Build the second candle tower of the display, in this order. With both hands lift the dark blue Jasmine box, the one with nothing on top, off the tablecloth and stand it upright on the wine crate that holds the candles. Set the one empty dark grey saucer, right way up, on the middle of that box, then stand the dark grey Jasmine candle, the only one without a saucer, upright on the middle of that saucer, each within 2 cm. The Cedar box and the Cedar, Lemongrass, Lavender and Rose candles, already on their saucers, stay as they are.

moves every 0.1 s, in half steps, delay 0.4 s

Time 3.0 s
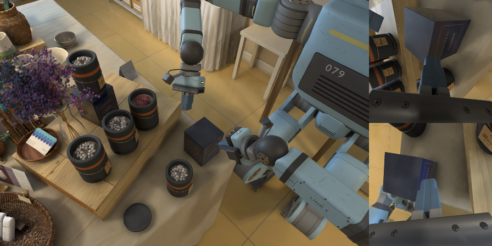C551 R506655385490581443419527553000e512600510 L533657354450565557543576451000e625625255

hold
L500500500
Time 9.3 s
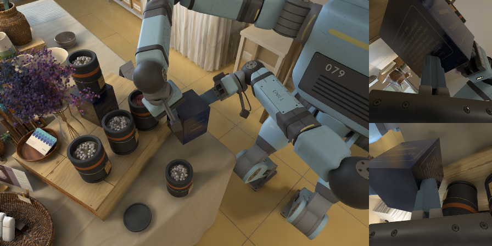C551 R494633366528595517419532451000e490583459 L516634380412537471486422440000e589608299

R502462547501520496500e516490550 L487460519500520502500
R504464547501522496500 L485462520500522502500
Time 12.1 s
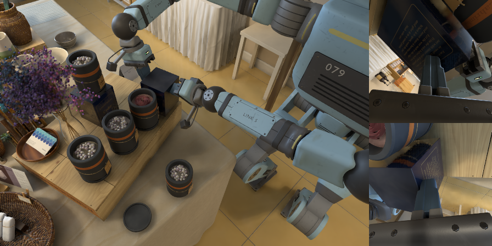C551 R470642412528595483418533547000e509595505 L493643399432537563440422482000e589601297

hold
R498502502 L511504495
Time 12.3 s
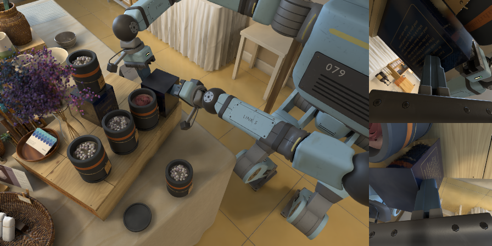C551 R470642412528595483418533547000e509595505 L493643399432536563441422481000e589602297

R485498510 L533504480
R488478513500500498500 L556500461
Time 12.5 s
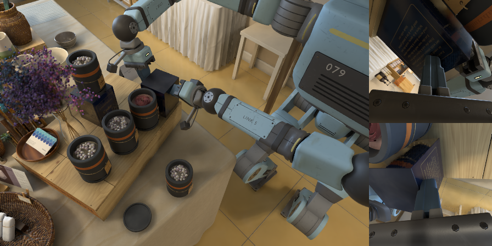C551 R470642412528595484418533547000e509595505 L493643400432536563441422481000e589602297

R505452509502502500500 L570494445
R525430495502504502500 L577492436
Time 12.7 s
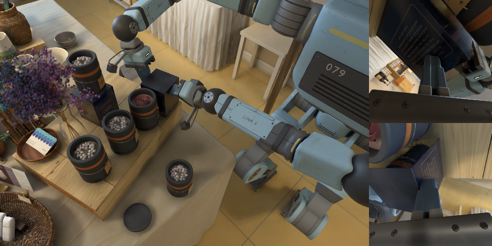C551 R470643412529594483418533547000e508595505 L494643399432536563441422481000e590603296

R539418479501504504500e502482500 L578490432500500500540
R548424460503504504500e492472485 L576492429500500500540
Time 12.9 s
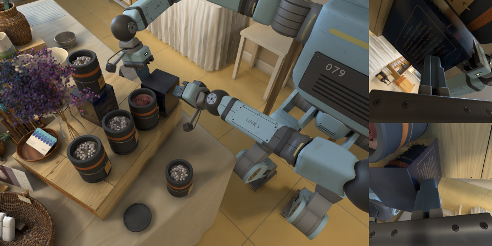C551 R468642413529594483418534546000e509595505 L498644396432536563441421481000e593606289

R548436442505506505500e482472471 L574492429500500500540
R544452423505506505500 L574490429500502498540
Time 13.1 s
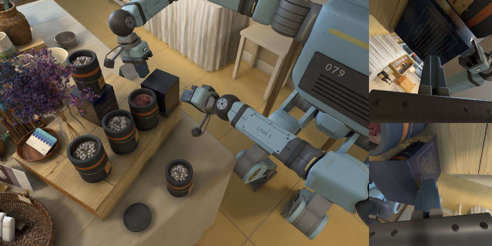C551 R470635414529594484419533548000e509594506 L506643390431536563441421481000e599608279

R542470413503506504540 L574490429500502498540e570478429
R535486406503506504540 L574492429500500500540e573480433
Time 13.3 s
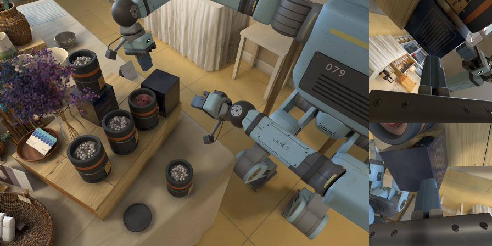C551 R475626410527595484419531549000e509591505 L515642382431537563441421481000e606609270

R527500401503506504540 L574490427500500500524e579478436
R519512400503506504540 L572490427
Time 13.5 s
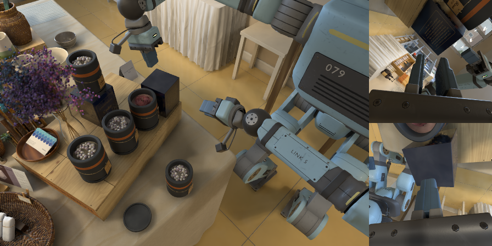C551 R480620403524596485419528552000e506588500 L523641374431536563441421481042e613608262

R513522401503508504540 L572490429
R507530404503508506540 L571492433
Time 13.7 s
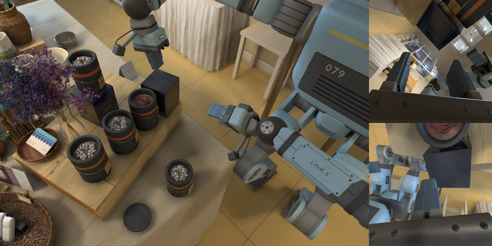C551 R484617393522597486420526554000e501584492 L531640366431537563441422481080e621607254

R502536405505508507534e476480406 L567492436
R496542407505506507500 L553494450
